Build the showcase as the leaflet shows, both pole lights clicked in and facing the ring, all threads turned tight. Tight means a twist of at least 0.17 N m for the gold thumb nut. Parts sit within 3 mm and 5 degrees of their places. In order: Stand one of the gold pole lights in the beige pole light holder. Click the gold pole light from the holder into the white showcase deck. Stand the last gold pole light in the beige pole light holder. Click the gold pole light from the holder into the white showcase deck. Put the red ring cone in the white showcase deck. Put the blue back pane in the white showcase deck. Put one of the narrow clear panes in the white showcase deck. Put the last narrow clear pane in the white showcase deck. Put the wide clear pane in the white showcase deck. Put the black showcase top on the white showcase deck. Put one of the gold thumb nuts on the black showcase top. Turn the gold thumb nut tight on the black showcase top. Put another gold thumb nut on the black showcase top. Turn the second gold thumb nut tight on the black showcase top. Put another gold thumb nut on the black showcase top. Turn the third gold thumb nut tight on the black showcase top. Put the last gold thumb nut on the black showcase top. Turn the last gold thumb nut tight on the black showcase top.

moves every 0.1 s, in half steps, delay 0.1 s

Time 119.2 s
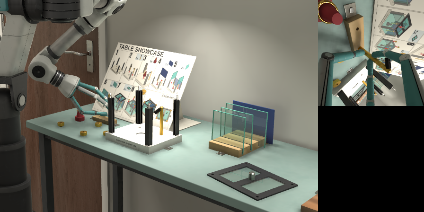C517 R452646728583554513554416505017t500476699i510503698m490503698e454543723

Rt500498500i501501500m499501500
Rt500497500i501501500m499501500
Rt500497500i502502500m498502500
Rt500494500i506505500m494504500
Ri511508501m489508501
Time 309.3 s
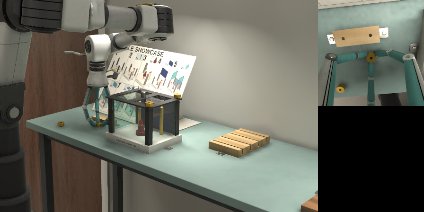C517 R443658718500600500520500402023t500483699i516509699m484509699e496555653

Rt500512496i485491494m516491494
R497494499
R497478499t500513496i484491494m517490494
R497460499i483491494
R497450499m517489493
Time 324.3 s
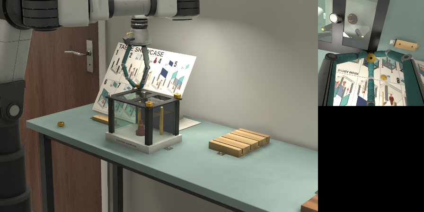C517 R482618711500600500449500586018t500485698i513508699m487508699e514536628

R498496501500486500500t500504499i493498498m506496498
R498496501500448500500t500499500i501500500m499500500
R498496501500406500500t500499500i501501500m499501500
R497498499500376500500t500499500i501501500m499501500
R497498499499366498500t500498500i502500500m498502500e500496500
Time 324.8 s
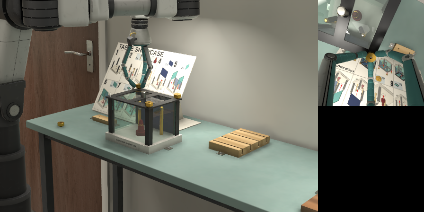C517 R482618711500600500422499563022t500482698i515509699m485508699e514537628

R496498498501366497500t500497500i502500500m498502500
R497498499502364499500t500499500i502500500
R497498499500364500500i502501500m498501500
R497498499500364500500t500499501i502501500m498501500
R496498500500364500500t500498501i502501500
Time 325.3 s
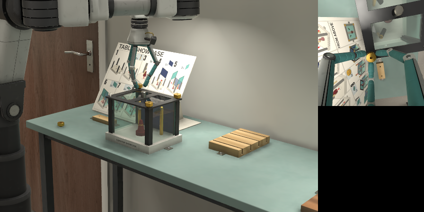C517 R482618711500600500403500476027t500480698i518510699m482510699e514536628

R496498500500364500500t500498501
R497498499500364500500
R497498499500364500500t500499500
R497498499502364499500e500498500
R497498499502364499500
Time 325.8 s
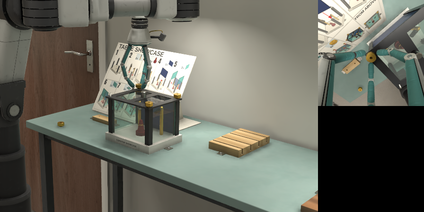C517 R482618711500600500471500404031t500478700i520511700m481511700e514538628

R497498499502366499500
R497498499500366500500
R497498499500364500500
R496498500500364500500
R496498500500364500500
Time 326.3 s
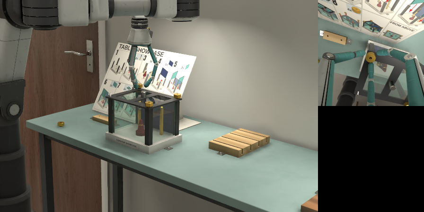C517 R482618711500600500574500433032t500478699i520511700m481511700e514538628

R496498500500364500500
R497498499500364500500
R497498499500364500500
R497496499500364500500
R497496499500364500500e502496496
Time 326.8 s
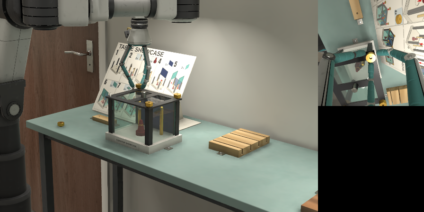C517 R482618711500600500596500529032t500478699i520511700m481511700e514538628

R497498499500364500500
R497498499500364500500
R497496499500364500500
R497498499500372500500
R496498500500410500500
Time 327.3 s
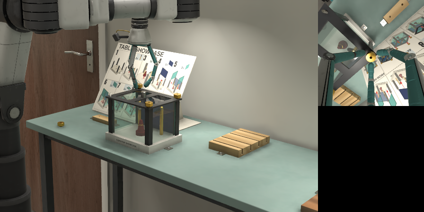C517 R482618711500600500524500597032t500478699i520511700m481511700e514538628

hold
hold
R497498499
hold
Rt500503500i497499500m502498500
Rt500505500i495498500m504497500
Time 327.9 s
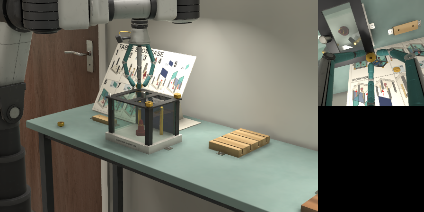C517 R482618711500600500495500600032t500478699i520511700m481511700e514538628

R497498499500502500500t500505500m504497500
R497498499500506500500t500501500i498499500m502499500
R497498499500512500500t500507498i492495497m509495497
R497498499500530500500t500513496i484491494m516491494
R497496499500552500500t500513495i483490493m517491493
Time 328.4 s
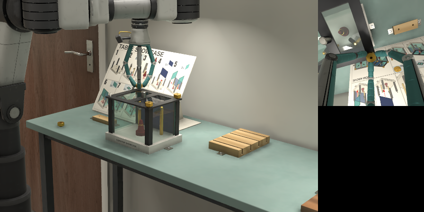C517 R482618711500600500500500600020t500484699i514508699m486508699e514539628

R496496500499586498500m516491494
R496496500499614498500t500512496i482490493
R496496500499632498500i481490493m516490494
R496496500502638499500t500513496m517490493
R496496500502640499500e503496493
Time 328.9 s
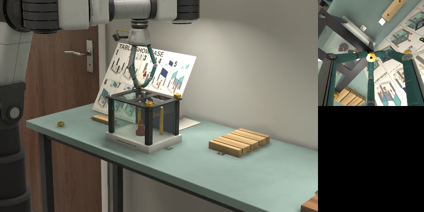C517 R482618711500600500568500573018t500484698i514508699m487507699e514539628

R497496499500642500500t500514495i481490492
R498496501500642500500t500515495i479489492m520490492
R498496501500642500500i479489491m520489492
R498496501500640500500t500517494i477488490m521488491
R498496501500640500500i477487490m523488490
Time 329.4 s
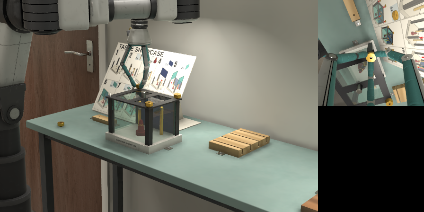C517 R482618711500600500597500476018t500485698i513508699m487507699e514539628

R498496501500640500500e500496500
R498496501499642498500m523489490
R498496501499642498500
R498498501500642500500
R499496498500640500500
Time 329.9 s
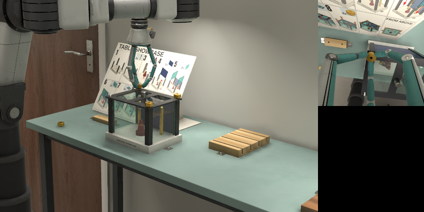C517 R482618711500600500526500403018t500485698i513508699m487507699e514538628

R499496498500640500500
R499496498499640498500e500494500
R497496499499642498500
R497496499499642498500
R497498499500642500500
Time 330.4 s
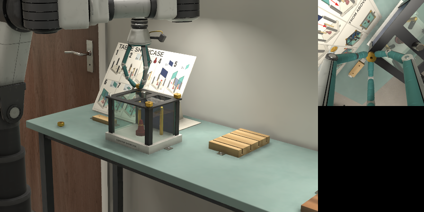C517 R482618711500600500436500423018t500485698i513508699m487507699e514538628

R499496498500640500500
R496496498500640500500
R496496498500640500500
R496498498500642500500e500494500
R497496499500642500500
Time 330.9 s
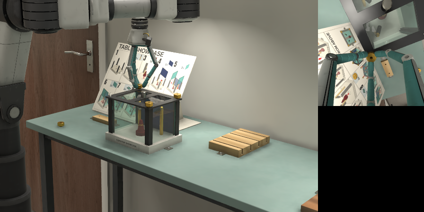C517 R482618711500600500402500519018t500485698i514508699m487507699e514538628

R497496499500634500500
R496496500500594500500
hold
hold
hold
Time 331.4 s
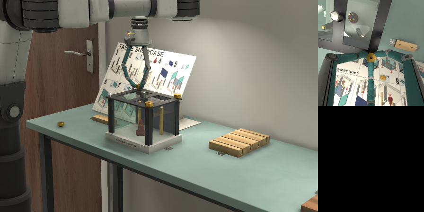C517 R482618711500600500448500586018t500485698i514508699m487507699e514537628

hold
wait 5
R496494500500498500500t500508498i487494496m512494496
R496494500500488500500t500501500i500500501m500500501
R496496500500450500500t500499500i501500500m499500500
R496496500499408498500t500499499i501501499m499501499
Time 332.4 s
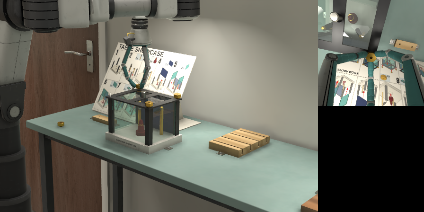C517 R482618711500600500445499584021t500483699i515509700m485507700e514537628

R496498500499378498500t500499499i502501499m499502499
R497498499500368500500t500498500i502501500m499502500
R497498499500364500500t500498500i502501500
R499498498500364500500m499501500e503498493
R497498499502364499500t500499500i502501500m498501500
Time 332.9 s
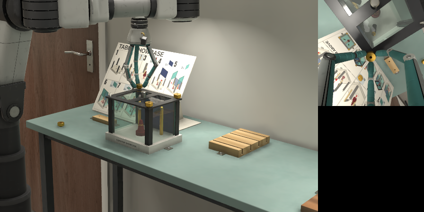C517 R482618711500600500402500517026t500480698i517510699m484509699e514538628

R497498499502364499500t500499500m498502500
R497498499500364500500t500498501m498501500
R497498499500364500500
R496498500500366500500
R496498500500366500500
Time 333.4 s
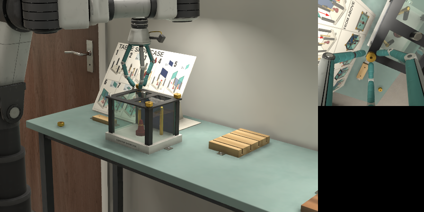C517 R482618711500600500435500424031t500478699i519511699m481511699e514538628

R497498499502364499500
R497498499502364499500e500498500
R497498499502364499500
R497496499500364500500
R497498499500364500500
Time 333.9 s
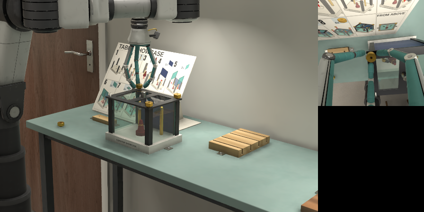C517 R482618711500600500531500405031t500478699i519511699m481511699e514538628

R497498499500364500500
R497498499500364500500
R497498499500364500500
R497498499500364500500
R497498499500366500500
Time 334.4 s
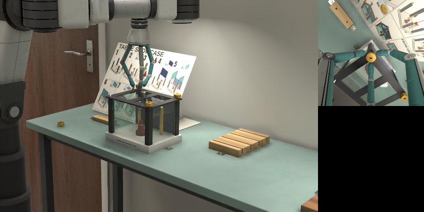C517 R482618711500600500597500478031t500478699i519511699m481511699e514539628

R497498499500366500500e500498500
R497498499500364500500
R496498500500364500500
R496498500500364500500
R496498500500364500500
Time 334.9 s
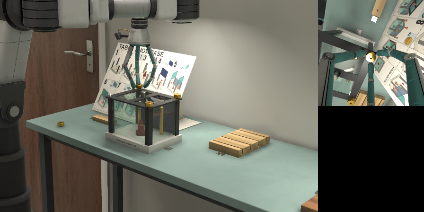C517 R482618711500600500569500572031t500478699i519511699m481511699e514538628

R497498499500372500500
R497498499500410500500
R497498499500454500500
hold
hold
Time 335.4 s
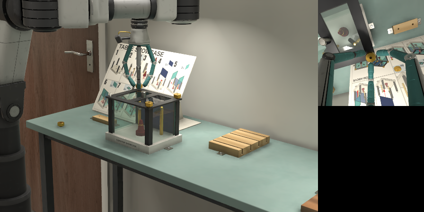C517 R482618711500600500497500600031t500478699i519511699m481511699e514539628

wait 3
R497498499
hold
hold
R499498498t500504500i497498500m503498500
R499498498500502500500
R497498499500506500500t500504500i497498500m503498500
R497498499500514500500t500499500i501500500m500501500
R497498499500530500500t500505498i494496498m506497498
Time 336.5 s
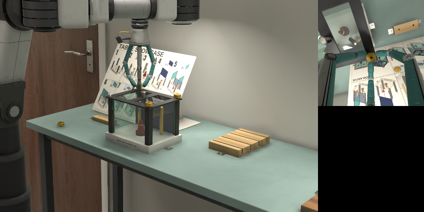C517 R482618711500600500498500600024t500482699i516509699m484509699e514539628

R497498499500552500500t500512496i485492495m514492495
R497498499500584500500t500518494i477487491m522487491
R496498500499614498500t500517494i477488490m522486491
R496498500499632498500
R496498500500638500500m520486491
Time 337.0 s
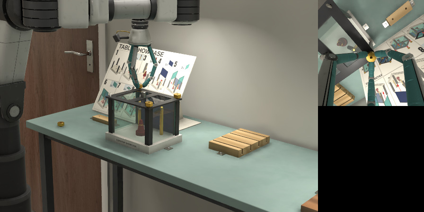C517 R482618711500600500552500586018t500485698i514508698m488509698e514540628

R497496499502640499500i478488491
R497496499502640499500e503496493
R497498499500640500500
R498498501500642500500
R498498501500642500500
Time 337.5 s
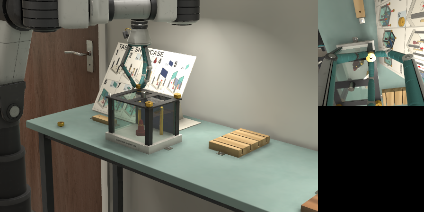C517 R482618711500600500600500497018t500485698i514508698m487508698e514540628

R498498501500642500500
R497498499500640500500
R497498499500640500500
R498498501499640498500e500496500
R498498501499640498500
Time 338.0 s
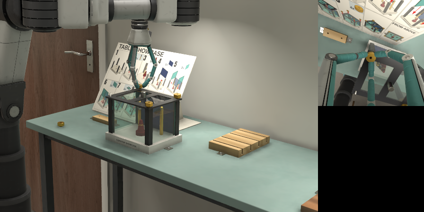C517 R482618711500600500555501416018t500485698i513508698m487508698e514540628

R498496501499642498500
R497498499500642500500i480487492m520485491
R497498499500642500500
R497498499500640500500
R498498501500640500500
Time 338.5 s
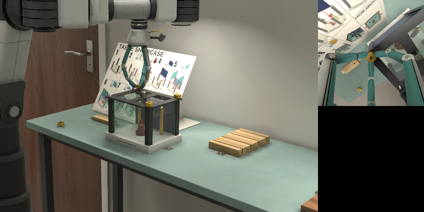C517 R482618711500600500444500417018t500485698i513508698m487508698e514540628

R500498500500640500500e500498500
R499498498500640500500
R499498498500640500500
R497498499500642500500
R497498499500642500500
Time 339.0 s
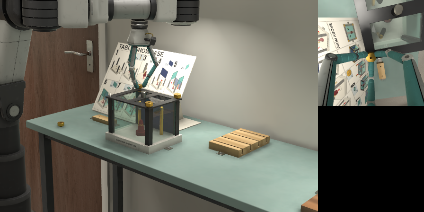C517 R482618711500600500400500509018t500485698i513508698m487508698e514540628

R497498499498642501500
R497498499498632501500
R497498499500592500500e500498500
R497498499499548498500
Ri479487491
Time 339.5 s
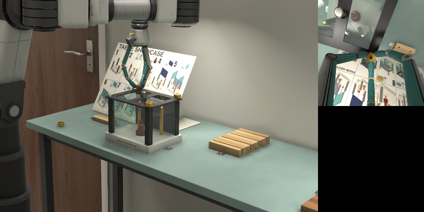C517 R482618711500600500446500584018t500485698i514508699m487508698e514540628

hold
hold
R497498499500496500500t500512496i484490493m515488493
R497498499500486500500t500504499i494496498m505496498
R497498499500446500500t500499500i501500500m499500500
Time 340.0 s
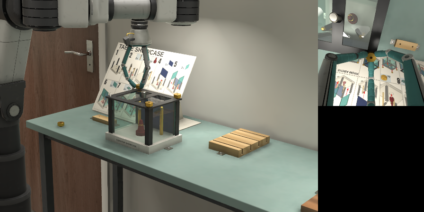C517 R482618711500600500449500586018t500485698i514508699m487508698e514540628

R497498499500402500500t500499500i501500500m499501500
R497498499500370500500t500498500i502500500m499501500
R497498499500358500500t500498500i502500500m499502500
R497498499500354500500m499501500
R497498499500354500500
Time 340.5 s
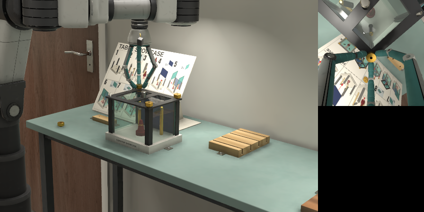C517 R482618711500600500406500533024t500482698i516509699m484509699e514540628

R497498499500354500500e503496493
R497498499500354500500t500499500i502501500m498501500
R497498499502354499500t500498501
R496496500502356499500m498501501
R496496500500356500500t500498501
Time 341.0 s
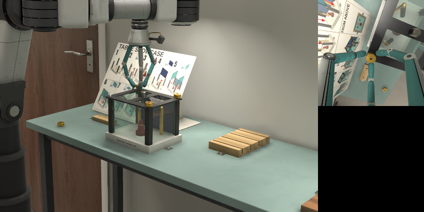C517 R482619711500600500436500423029t500479699i519510699m482511699e514540628

R496498500500354500500i501501500
R496498500500354500500
R497498499500354500500t500499500
R497498499500356500500e503496493
R497498499500354500500m499500500
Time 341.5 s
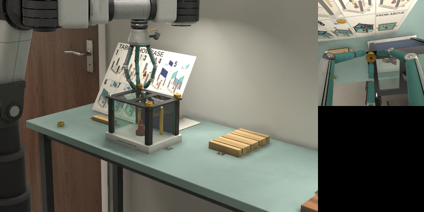C517 R482618711500600500540500408032t500478699i520511699m481511700e514540628

R497498499500354500500
R497496499500354500500
R497498499500356500500
R497498499500356500500
R497498499500354500500
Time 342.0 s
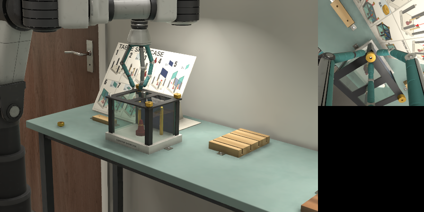C517 R482618711500600500599500483032t500477699i520511699m480511700e514540628

R497498499500354500500
R497498499500354500500e500496500
R496498500500362500500
R496496500500404500500
R496498500500450500500
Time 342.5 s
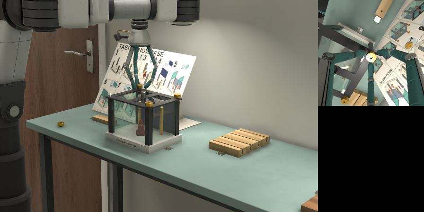C517 R482619711500600500560500580032t500477699i520511699m480511700e514540628

R497498499
hold
hold
R497496499500502500500t500503500i498499500m503499500
R497496499500504500500t500505500i497498500m505498500
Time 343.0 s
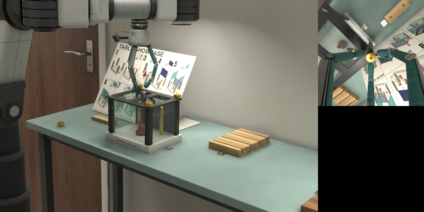C517 R482618711500600500541500591032t500477699i520511699m480511700e514540628

R497496499500508500500t500505500i497498500m505497500
R497498499500514500500t500504500i497498501m504498500
R497498499500530500500t500501500i497498501
R496498500500550500500t500506498i494497498m507496497
R496498500500582500500t500512496i486493494m514491494
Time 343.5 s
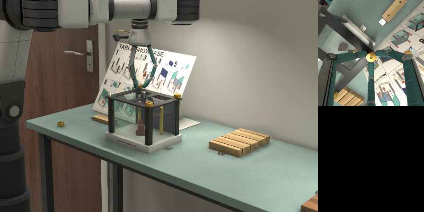C517 R482618711500600500552500585022t500482700i516508700m486509700e514540628

R496498500499610498500t500515495i483492493m517489493
R497496499499626498500t500513496
R498496501500632500500m516488493
R498496501500634500500t500512496i484494494m515488493e503496493
R498496501500634500500
